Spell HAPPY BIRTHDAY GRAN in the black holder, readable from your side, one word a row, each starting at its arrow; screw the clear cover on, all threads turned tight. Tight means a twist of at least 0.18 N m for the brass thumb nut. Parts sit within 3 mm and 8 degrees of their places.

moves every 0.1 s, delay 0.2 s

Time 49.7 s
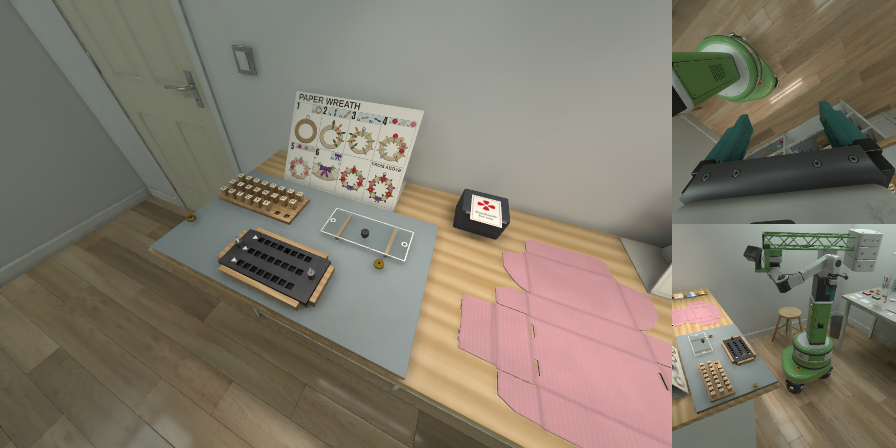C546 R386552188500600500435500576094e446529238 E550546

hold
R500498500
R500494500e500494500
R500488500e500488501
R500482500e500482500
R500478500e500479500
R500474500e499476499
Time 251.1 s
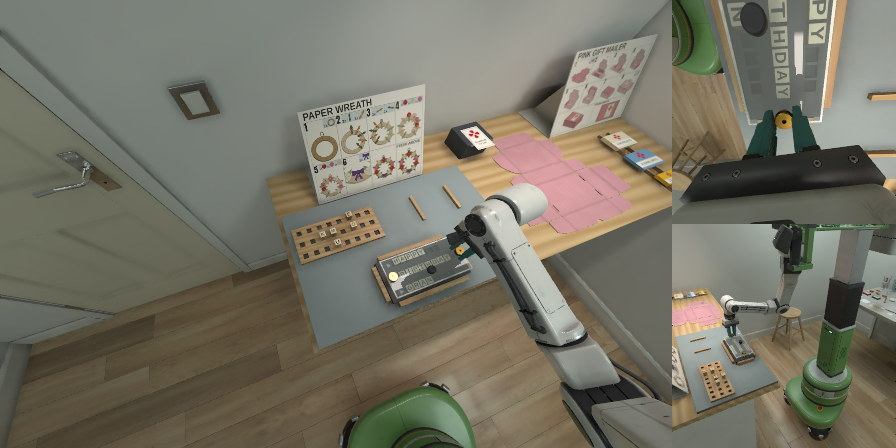C561 R586647313500600500473500596024e602603231 E480561

R500502500500536500500e506497500
R500502499500520500500
hold
hold
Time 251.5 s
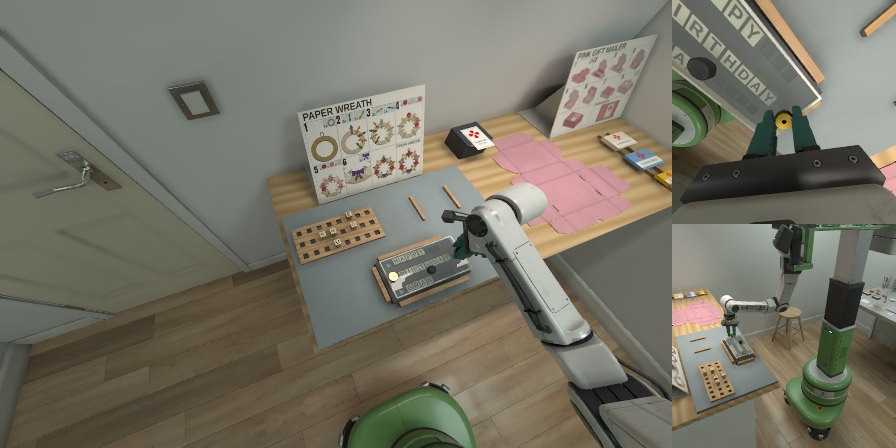C561 R586647314500600500524500597024e603603231 E480561

hold
R500502499500500500510
R500502499500500500508
hold
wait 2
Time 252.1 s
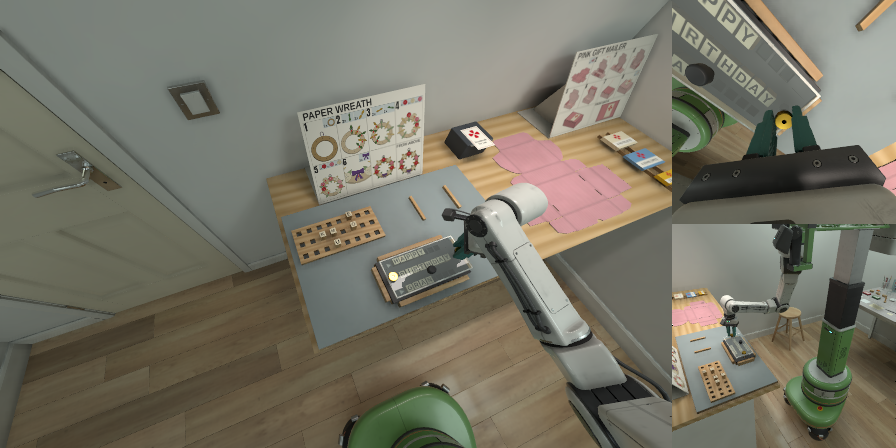C561 R586648313500600500525500597032e603603231 E480561

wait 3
R501499500500495500500
R501499500500484500500
R500500500500470500500e524483504
R500500500500456500500
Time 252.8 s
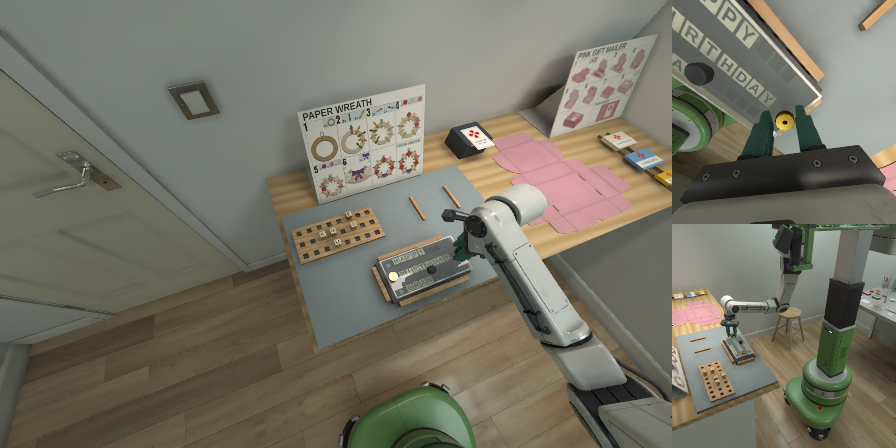C561 R586648313500600500520500598032e605601231 E480561

R500500500500448500500
R500499500499446501500
R500499500499446500500e532467513
R500499500500445500500
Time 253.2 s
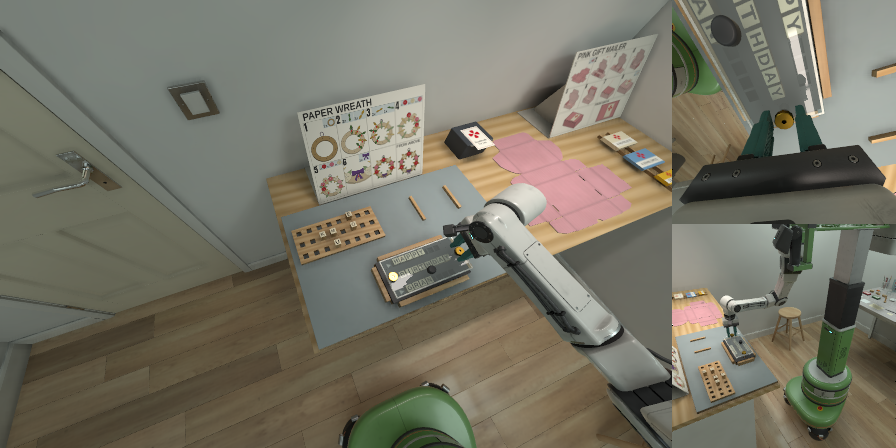C561 R586648313500600500458500591032e618591235 E480561

R500500500500445501500
R500500500500445501500
R500500500500445500500e521465518
R500499500500445500500
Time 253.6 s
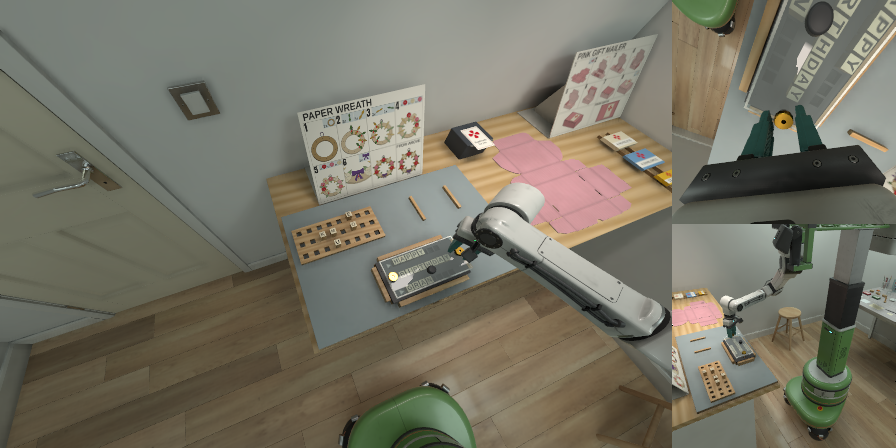C561 R586648313500600500406500535032e629577241 E480561

R501499500499445500500
R500500500499445500500
R500500500500446500500
R500499500500446500500
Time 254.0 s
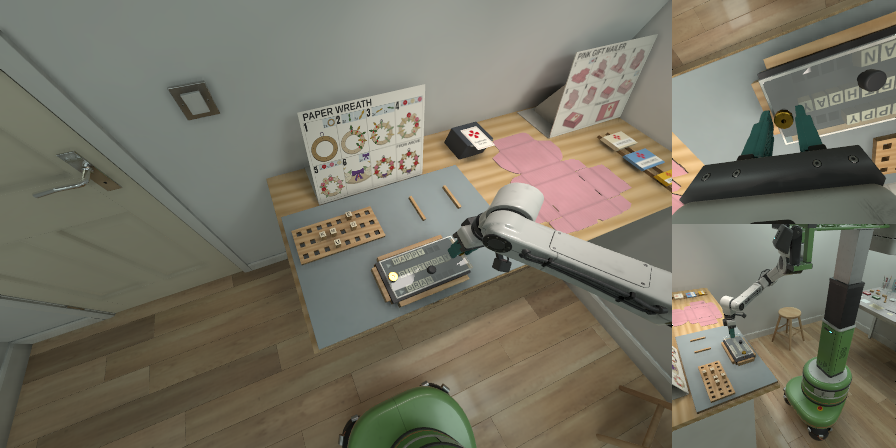C561 R586648313500600500409500458032e636563249 E480561

R500499500500445500500
R500499500500445500500
R500500500499445500500
R500499500499445500500e499473522
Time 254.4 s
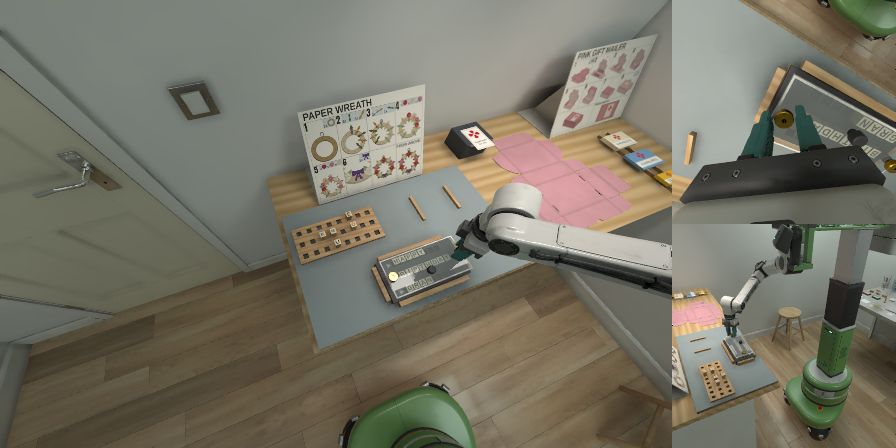C561 R586648313500600500465501406032e638550258 E480561

R500500501500445500500e499483513
R500500500500445500500e500494504
R500499500500445500500e501500498
R499499500499445500500e501499499
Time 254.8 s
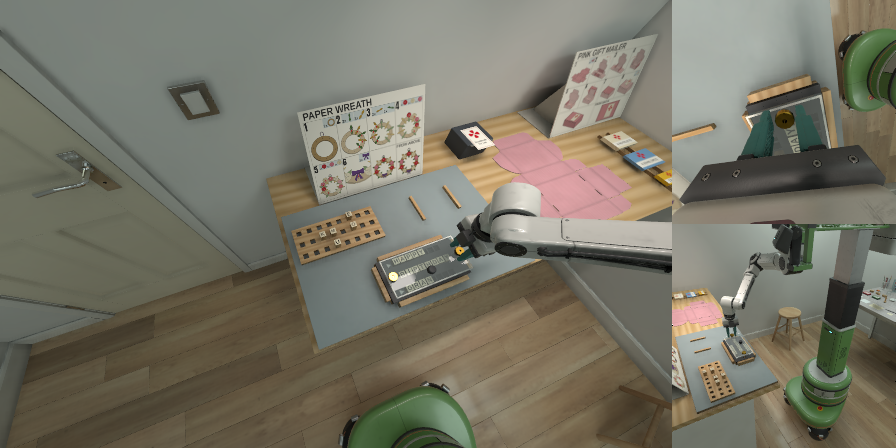C561 R586648313500600500541500409032e638542264 E480561

R500499500499445500500e500503498
R500500500500445500500e500501499
R500500500500451500500e501502497
R500500500500461500500e500499501
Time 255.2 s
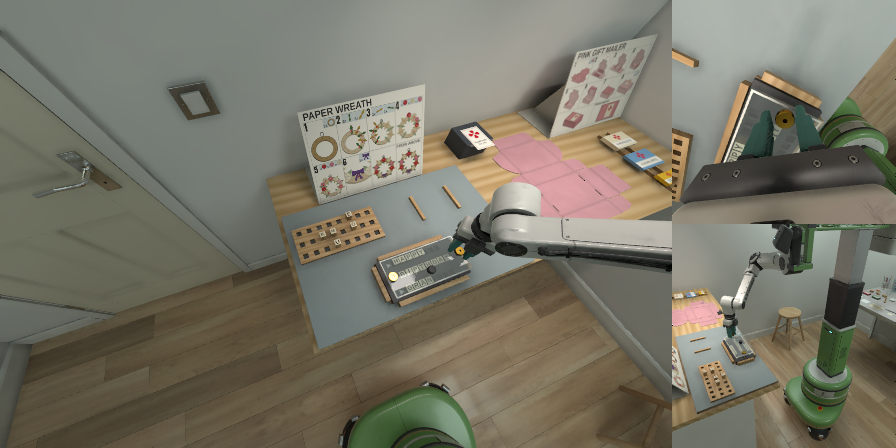C561 R586648313500600500594500465032e638543263 E480561

R500500500500475500500
R500499500500489500500
R500499500500497500500
hold
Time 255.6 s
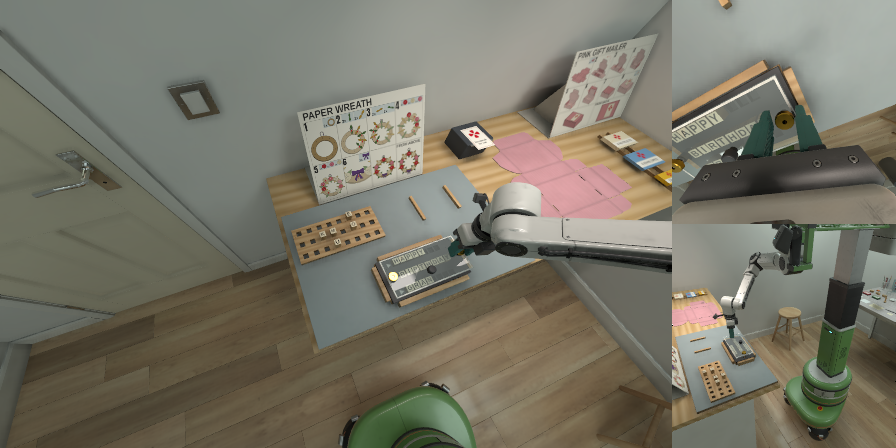C561 R586648313500600500599500513032e638542264 E480561

hold
R500500499500500500477
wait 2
R500500500
hold
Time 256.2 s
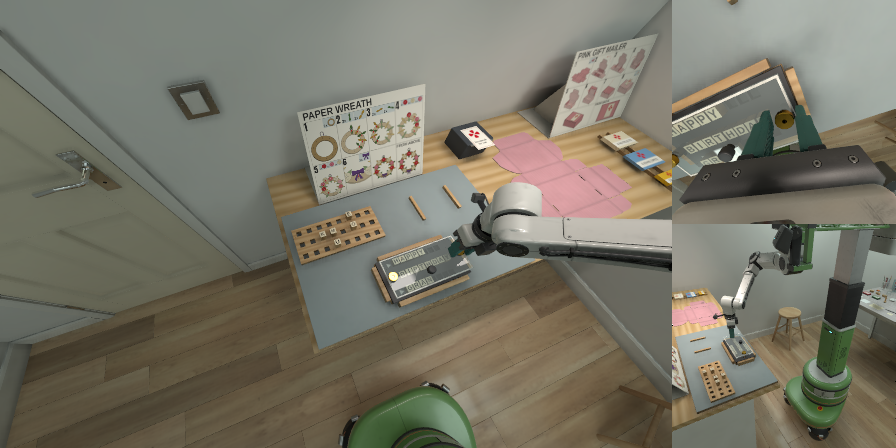C561 R586648313500600500599500514027e638542264 E480561

hold
R499500500500502500500
R499500500500511500500
R499500500500523500500
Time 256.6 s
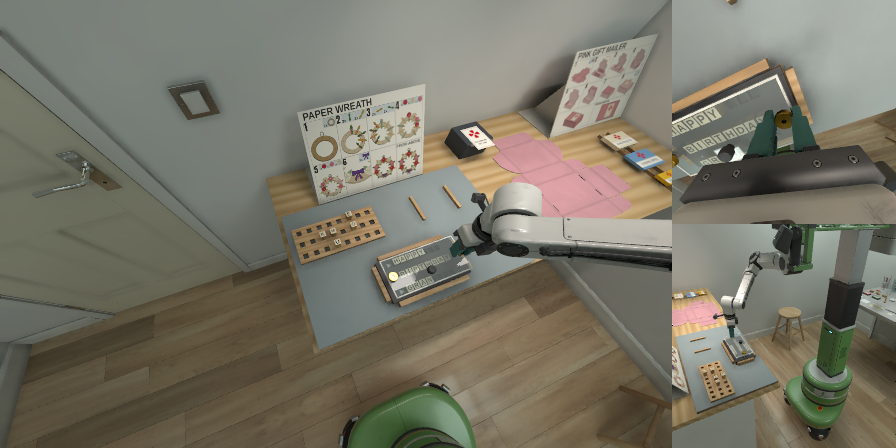C561 R586648313500600500599500513024e638542264 E480561

R499500500500538500500
R499500500500549500500
R499500500500554500500
R499500500501556500500
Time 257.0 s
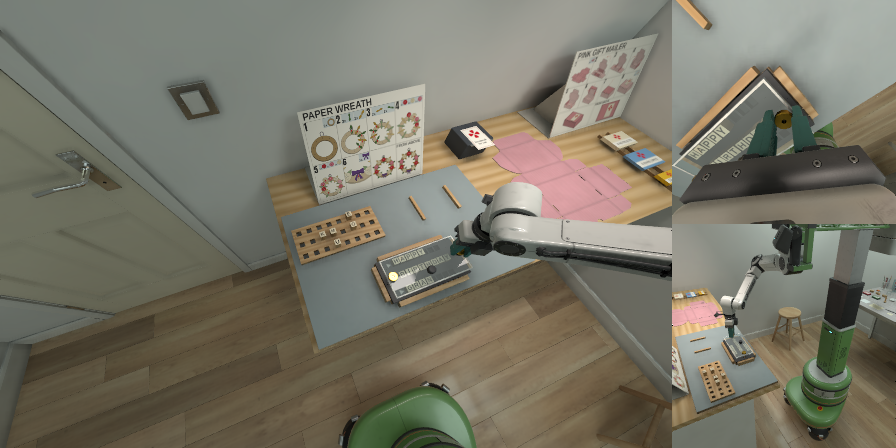C561 R586648313500600500594500466024e638549258 E480561

R499500500501556500500
R499500500501556501500e490536476
R499500500501556501500
R499500500501556501500
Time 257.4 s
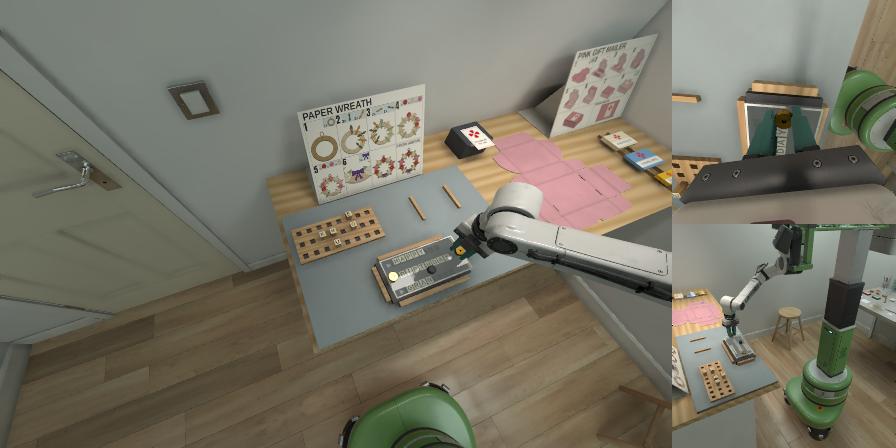C561 R586648313501600500542500409024e636562249 E480561

R499500500500556500500
R499500500500556500500
R499500500501556500500
R499500500501556500500
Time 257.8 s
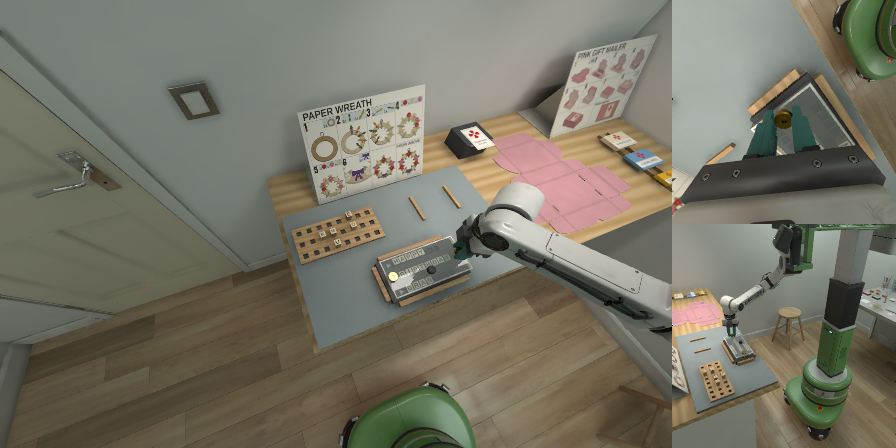C561 R586648313501600500466500406024e630576241 E480561

R499500500501556500500
R499500500501556500500
R499500500501556500500
R499500500501555500500
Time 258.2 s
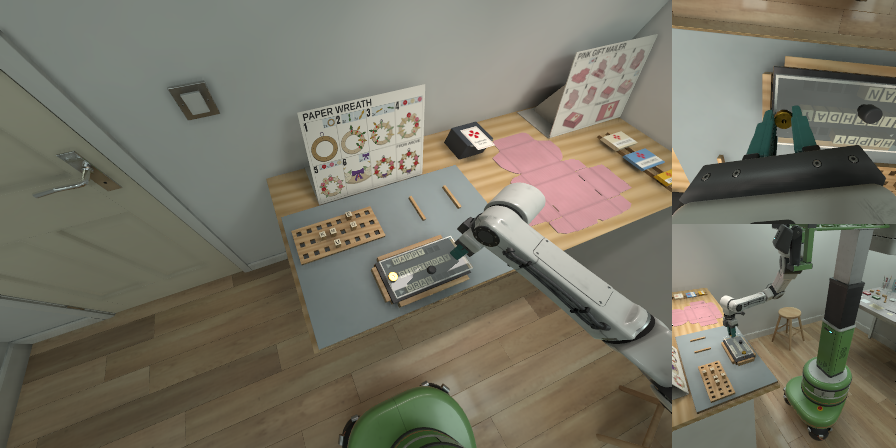C561 R586648313501600500409501458024e619590235 E480561

R499500500500555500500
R499500500500556501500e470522495
R499500500501556500500e485510498
R499500500501556500500e496503499
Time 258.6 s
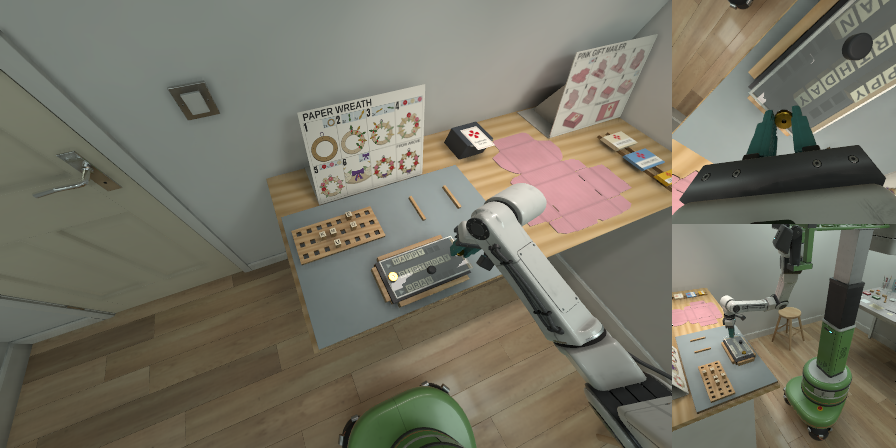C561 R586648313500600500406500534024e605601231 E480561

R499500500500556500500e499501499
R499500500500555500500e499501500
R499500500501555500500e499500499
R499500500501553500500e500500499
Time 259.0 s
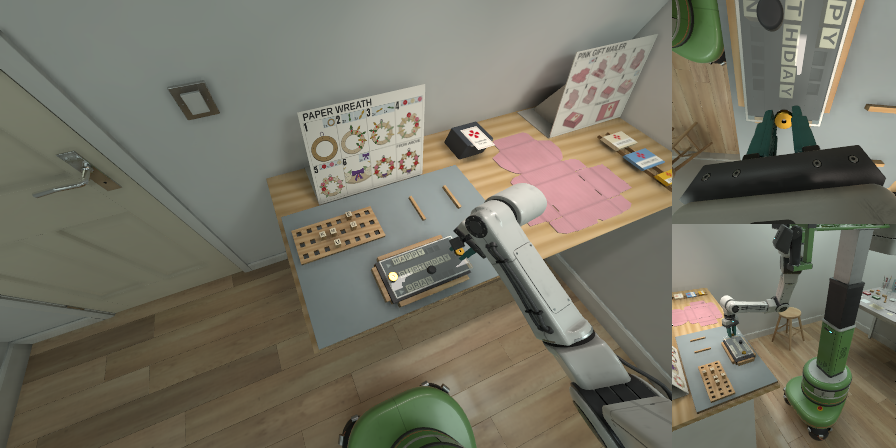C561 R586648313501600500458501591024e604602231 E480561

R499500499500544500500e495504499
R499500499500533501500e494504499
R499500499500518501500
R499500499500507500500
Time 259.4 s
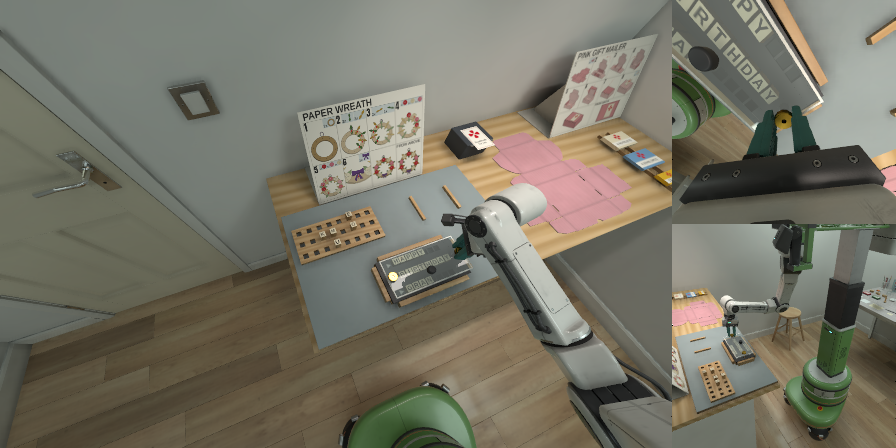C561 R586648313500600500520500598024e603603231 E480561

R500500499500501500500
hold
hold
R499500499500499500510
R499500499500499500509
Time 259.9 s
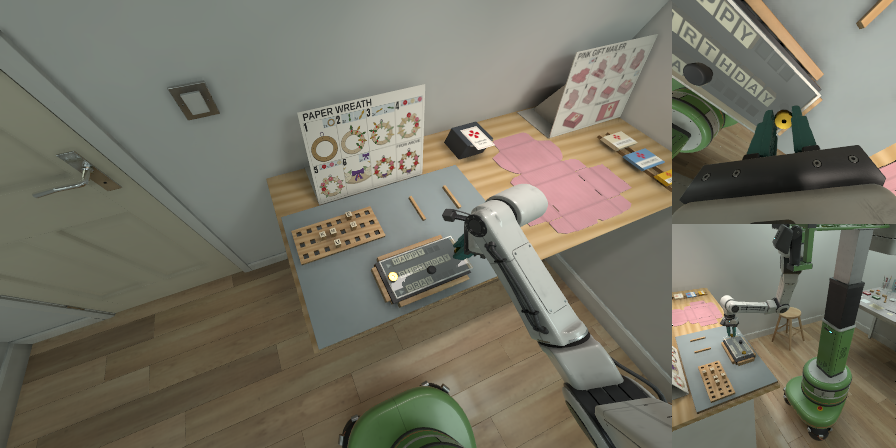C561 R586648313500600500526500597024e602603231 E480561

hold
hold
R500500500500500500500
hold
R501499500500493500500
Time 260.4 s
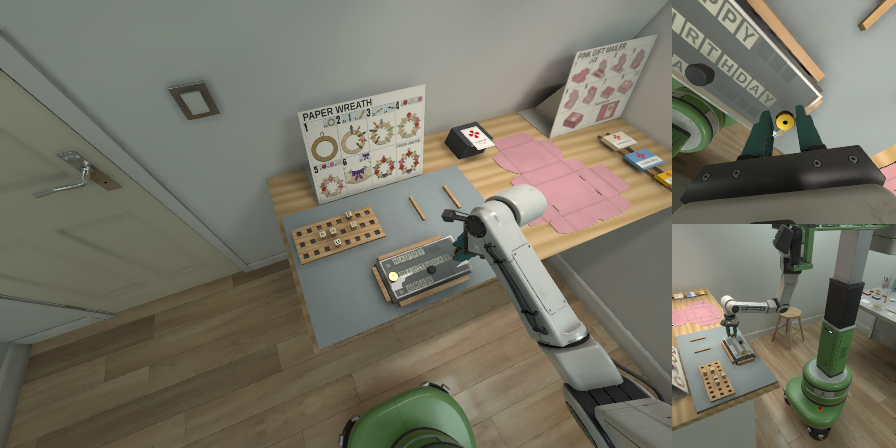C561 R586648313500600500526500597033e602603231 E480561

R501499500500480500500
R501500500500465500500e528481504
R500500500500452500500
R500499500500445500500
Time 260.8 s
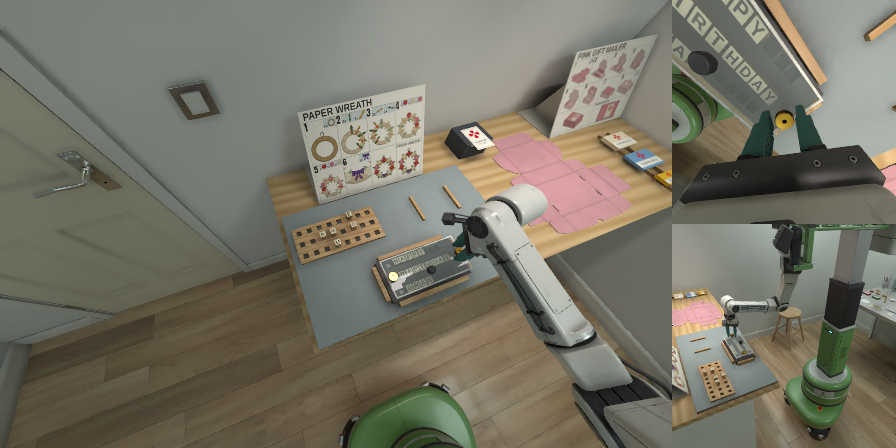C561 R586648313500600500500500600033e608600232 E480561

R500499500500442500500e537466513
R500500500499441500500
R500500500499441500500
R500499500500442501500
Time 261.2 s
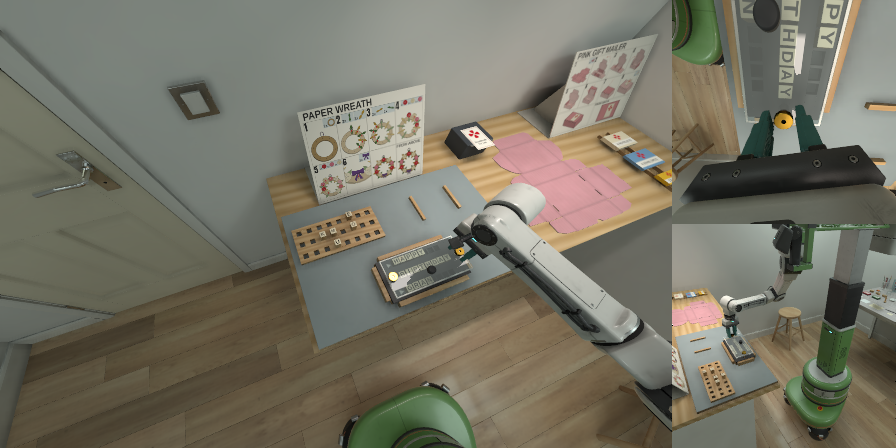C561 R586648313501600500427501568033e623586237 E480561

R501499500500442501500
R501499500500442500500e521462520
R500500500499441500500
R500499500499441500500
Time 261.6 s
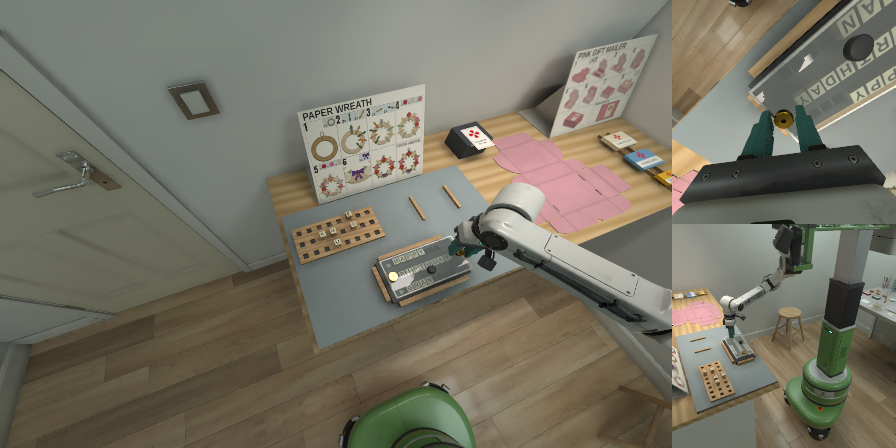C561 R586648313501600500400501492033e633571244 E480561

R500499501500442500500
R499499500500442500500
R500500500500441500500
R500500500499441500500
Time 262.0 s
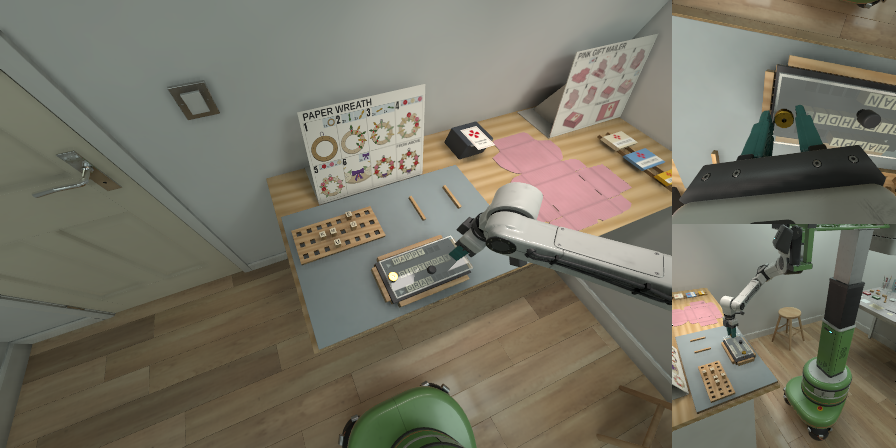C561 R586648313501600500439501421033e637557253 E480561

R500499500499442500500
R500499501500442500500
R500499500500441501500
R500500500499442500500
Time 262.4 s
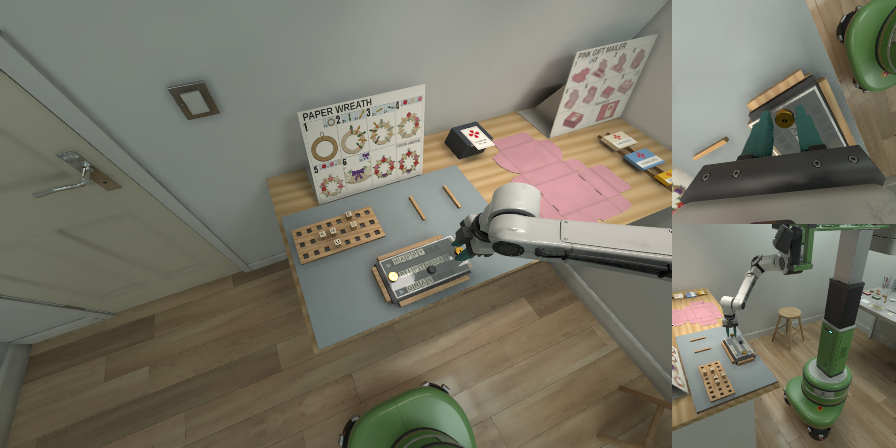C561 R586648313501600500518500402033e638543263 E480561

R500500500499443500500
R500500500500444500500e496485512
R500499500500444500500e499495503
R499499499500444500500e500500500
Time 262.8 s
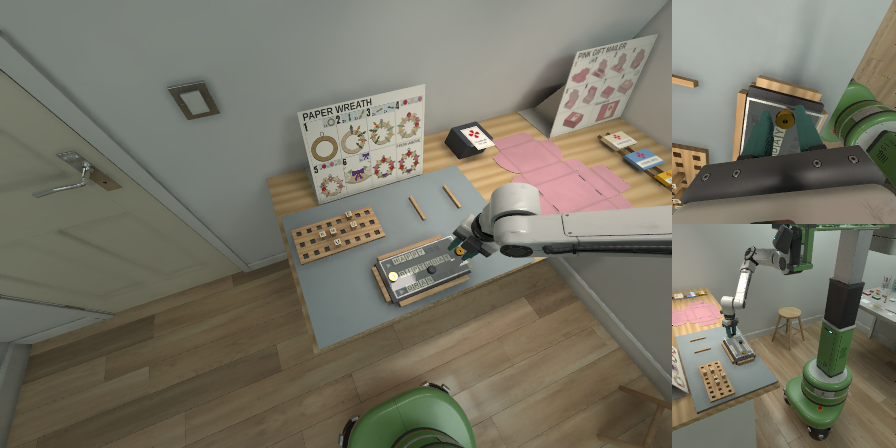C561 R586648313500600500584500446033e636533272 E480561

R499499500500444500500e501501498
R500500500500447500500e500500500
R501500500500455500500e501504497
R500500500499467500500e503510492
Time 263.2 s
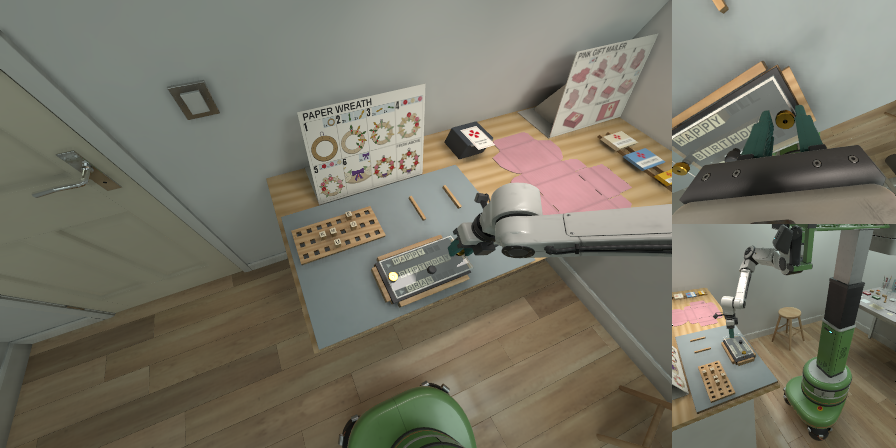C561 R586648313500600500598500521033e636533272 E480561

R500500499499482500500
hold
hold
R500499500
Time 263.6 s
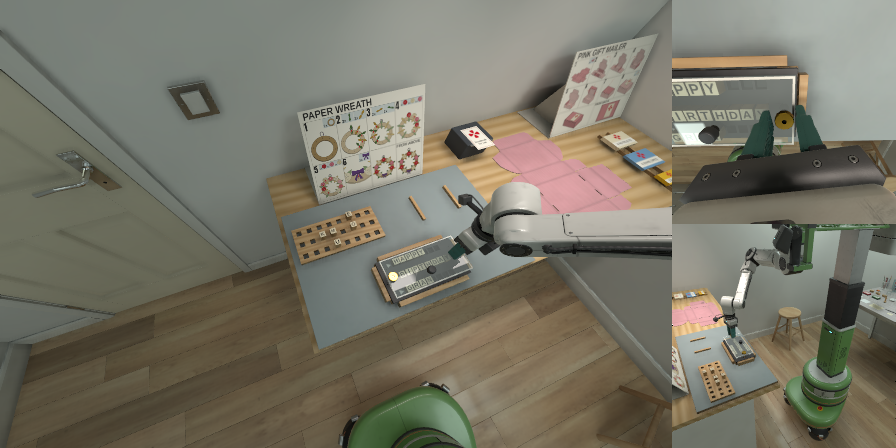C561 R586648313500600500586500550033e636535270 E480561

hold
hold
R500500500500500500477
hold
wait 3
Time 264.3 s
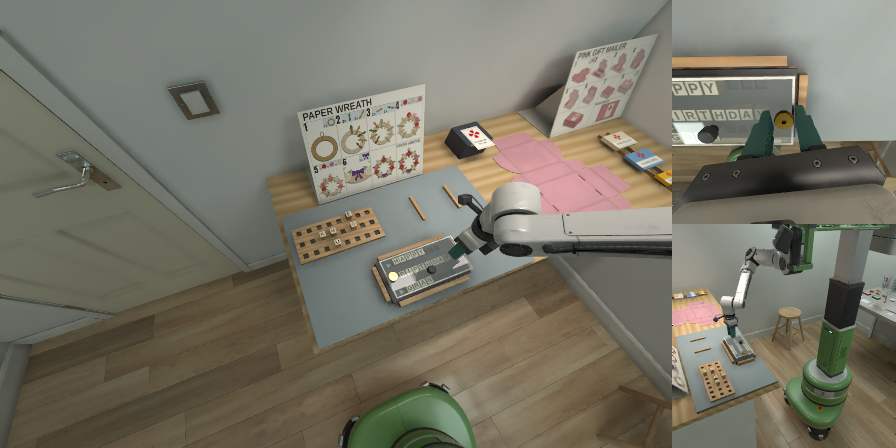C561 R586648313500600500586500550026e636535270 E480561

hold
R500500500501504500500e502508493
R500500500501516500500e505523481
R500500500500530500500e506530475
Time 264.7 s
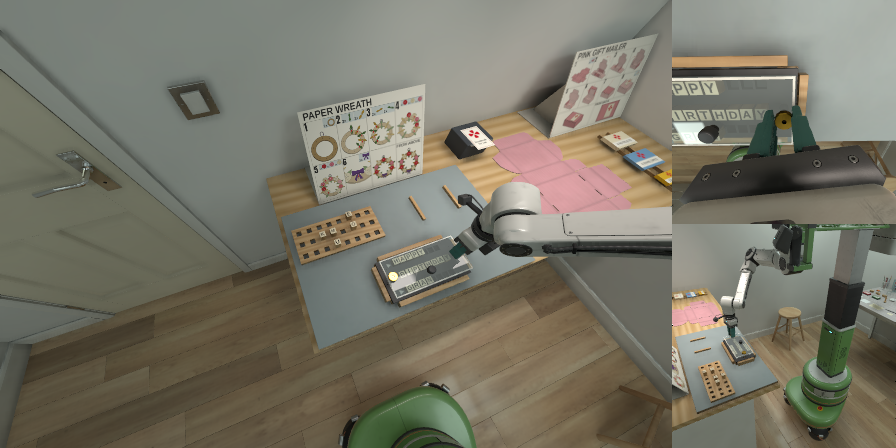C561 R586648313500600500587500549024e637536269 E480561

R500500500500544500500
R500500500500554500500
R499500500501558500500
R499500500501559500500
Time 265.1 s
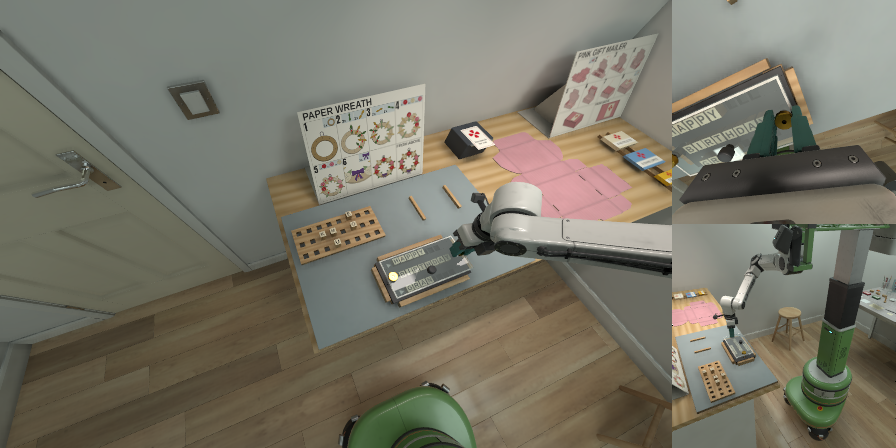C561 R586648313500600500600500494024e638548259 E480561

R499500500500559500500
R499500500500559501500e490538475
R499500500501559501500
R499500500501559500500
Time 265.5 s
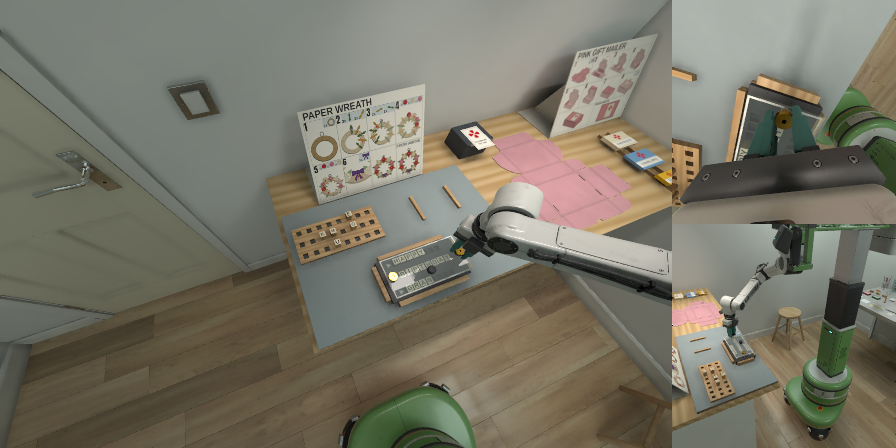C561 R586648313500600500562500421023e636562249 E480561

R498500500501558500500
R498500500501558500500
R498500500501559500500
R499500500501559500500e478530485
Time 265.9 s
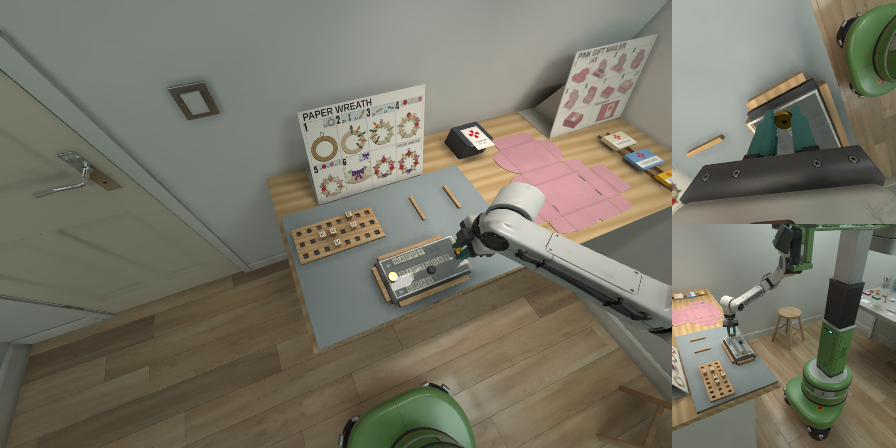C561 R586648313501600500484500401023e629577241 E480561

R499500500501559500500
R499500500501559500500
R499500501501559500500
R499500501501558500500
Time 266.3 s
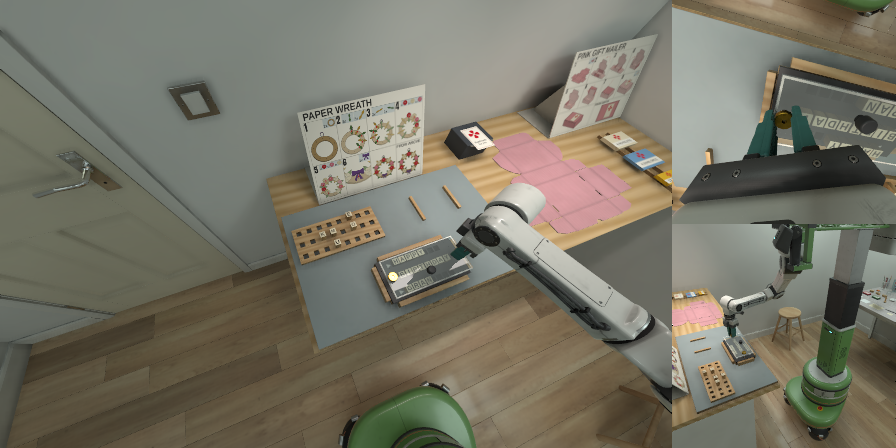C561 R586648313500600499415500447023e619590234 E480561

R499500500501558500500
R499500500501559500500e465524495
R499500500500559500500e481513499
R500500500500558500500e493505500
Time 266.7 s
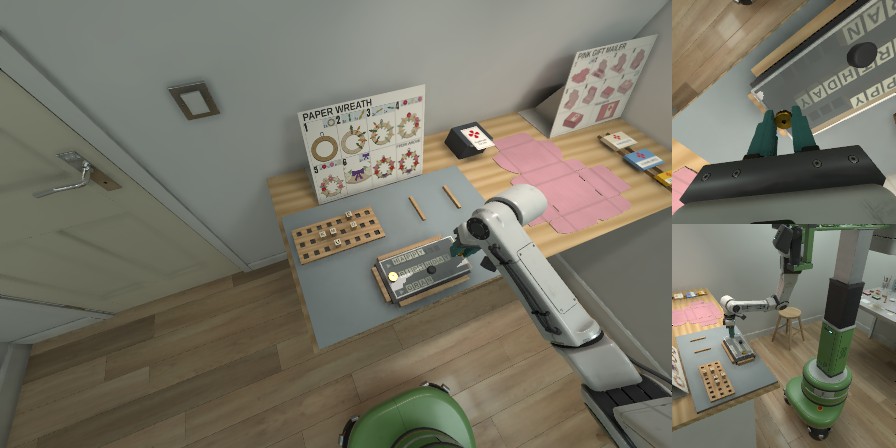C561 R586648313500600500404500527023e604602231 E480561

R500500500500558500500e501499501
R500500500500559499500e503498500
R500500500500559499500e500500500
R500499500500556499500e497502500
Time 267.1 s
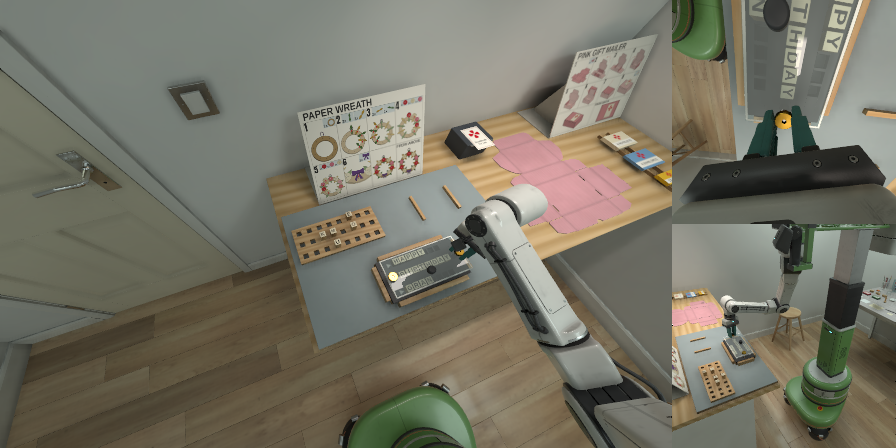C561 R586648313500600500455500589023e603603231 E480561

R500499500500547500500e503499500
R500499499500534500500e509495500
R500499499500518500500
hold
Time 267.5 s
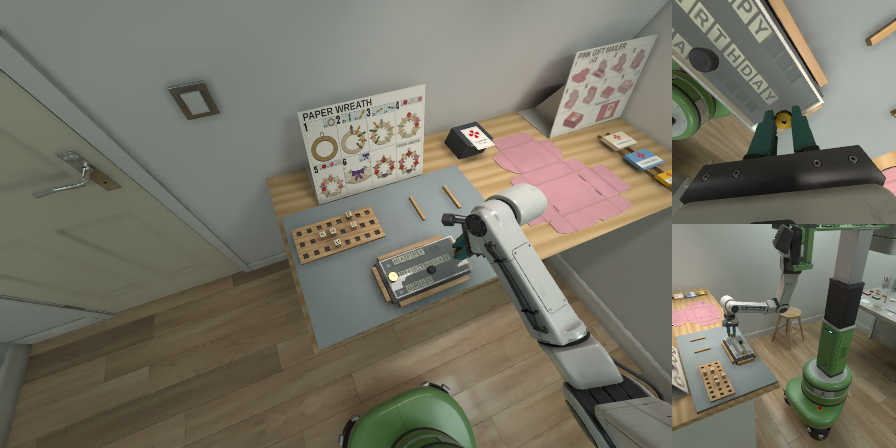C561 R586648313500600500520500598023e604603231 E480561

R500499500
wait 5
R500498500
hold
hold
R500498500500500500510
hold
hold
hold
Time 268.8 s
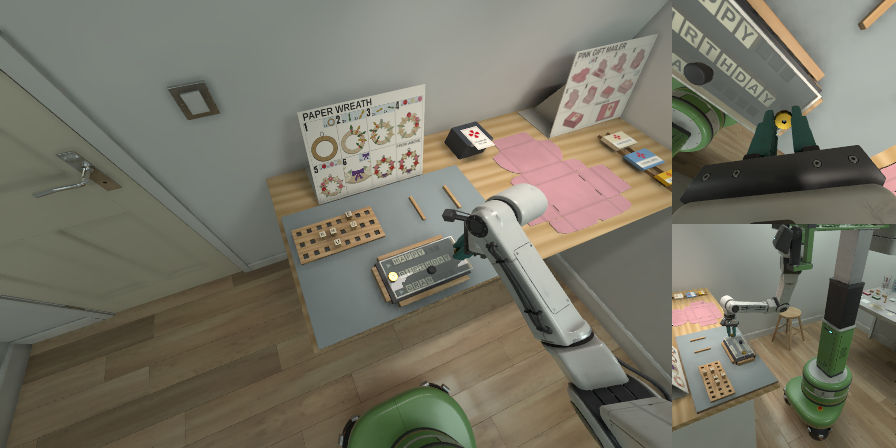C561 R586648313500600500525501597023e604602231 E480561

hold
hold
R500500500500496500500e506496500
R500500500500485500500e514490501
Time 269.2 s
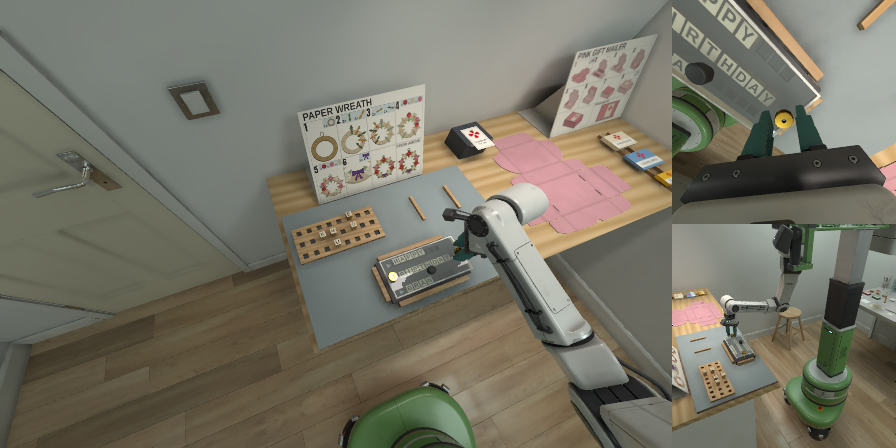C561 R586647313500600500525500597033e604602231 E480561

R500500500500471500500
R500500500500456500500
R500500500500446500500e537470509
R500499500500442500500
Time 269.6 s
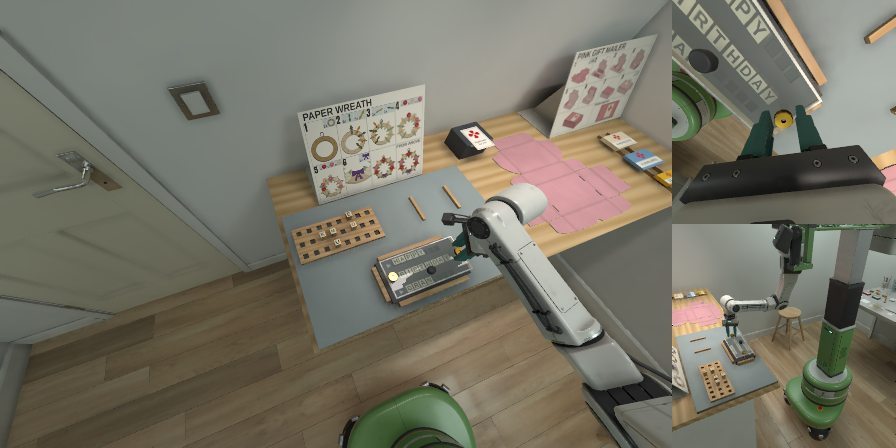C561 R586648313500600500497500600033e612597233 E480561

R500499500500441500500
R500499500500442501500
R500500500499442501500e527463517
R501500500499441500500
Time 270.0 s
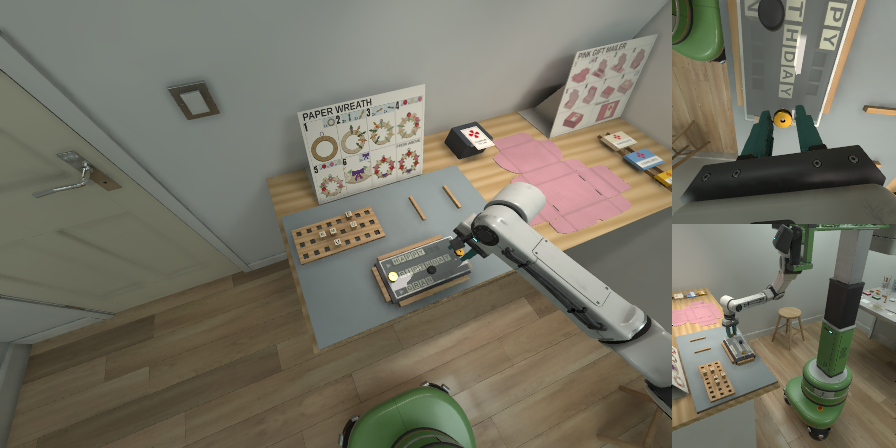C561 R586648313501600500424500565033e626583238 E480561

R501499500500441500500
R500499500500442500500
R500499500500442500500
R500500500500441500500
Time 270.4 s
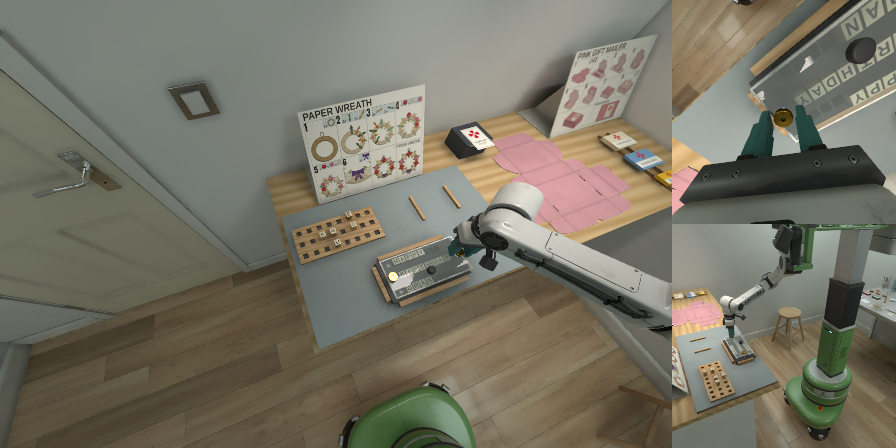C561 R586648313501600500401501488033e634568246 E480561

R500500500499441501500
R500499500499442500500e507463525
R500499501500442500500
R499499500500441500500
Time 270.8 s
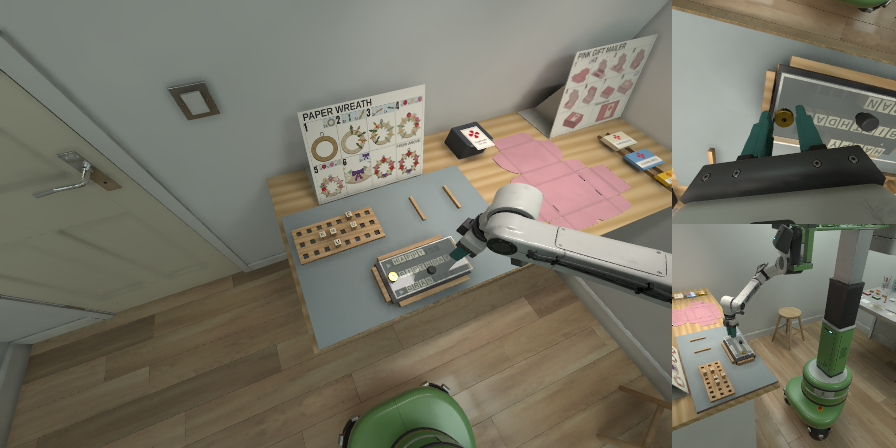C561 R586648313500600500443500418033e638553256 E480561

R500499500500441500500
R500499500500442500500
R500500500499442500500
R499500500499443500500e493473523
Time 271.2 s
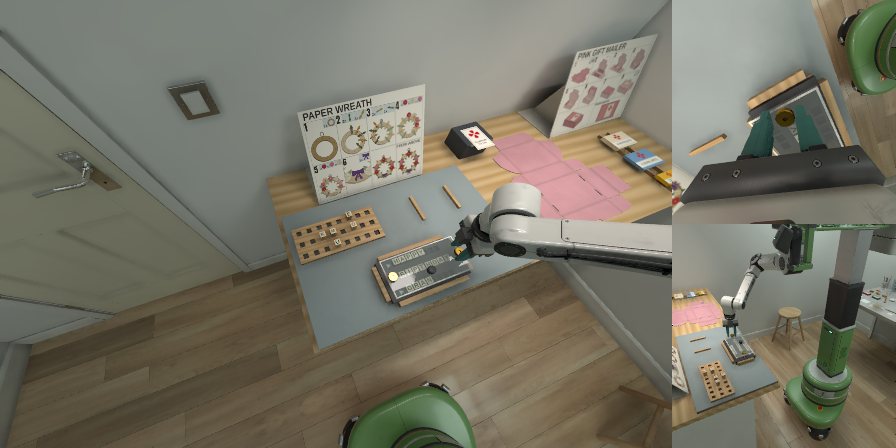C561 R586648313500600501523501403033e638540265 E480561

R500499500500444500500e495483514
R500499500500444500500e498494505
R500500500500444500500e500500500
R500500500500444500500e500500500
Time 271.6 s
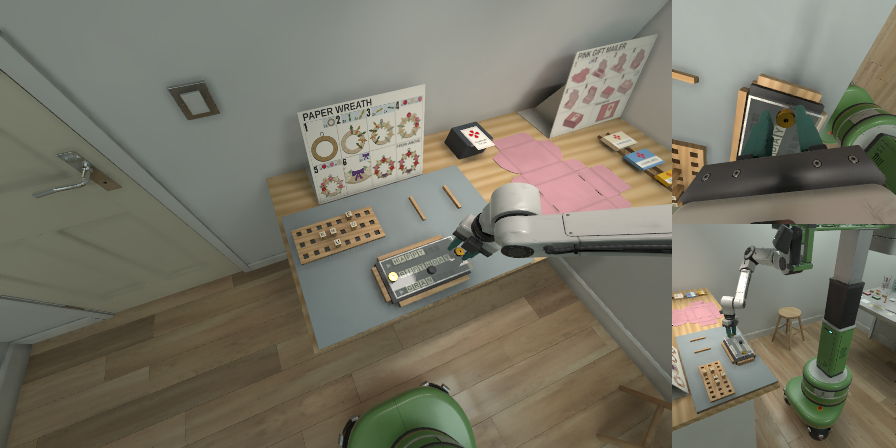C561 R586648313500600500586500449033e636532272 E480561

R500500500500445500500e501501498
R500499500499452500500e503507493
R500500500499462500500e504514489
R500500499500478500500
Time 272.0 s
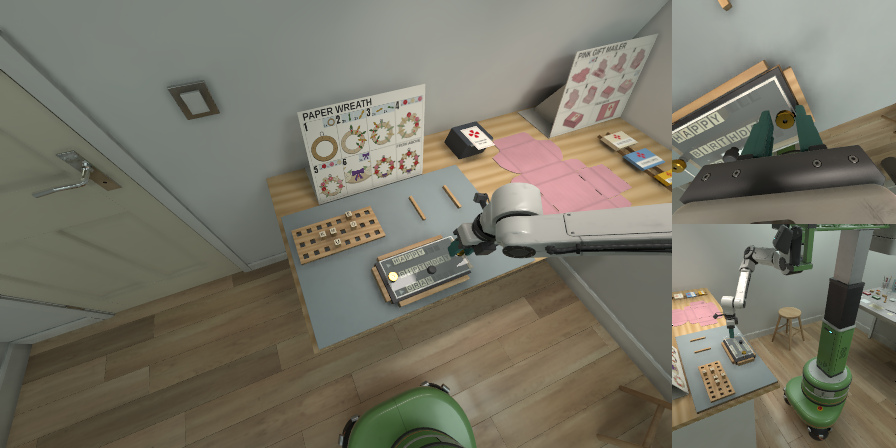C561 R586647313500600500597500525033e636533271 E480561

hold
R500499500500498500500
hold
hold
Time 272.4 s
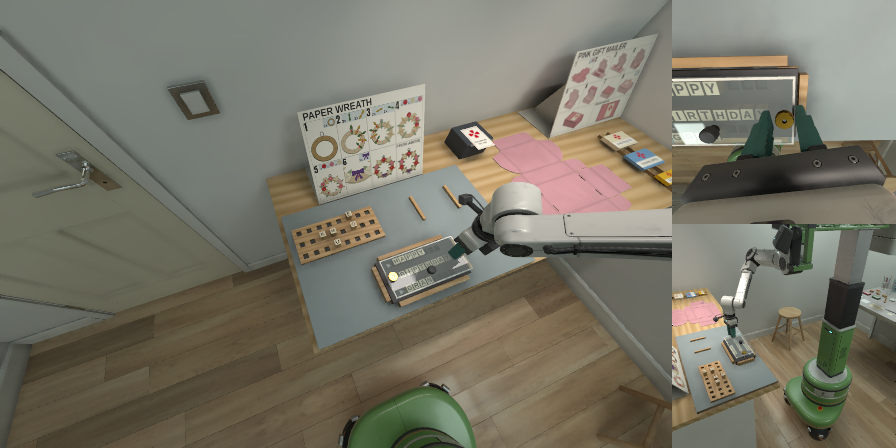C561 R586647313500600500587500550033e637535269 E480561

R500500500500501500476
hold
hold
hold
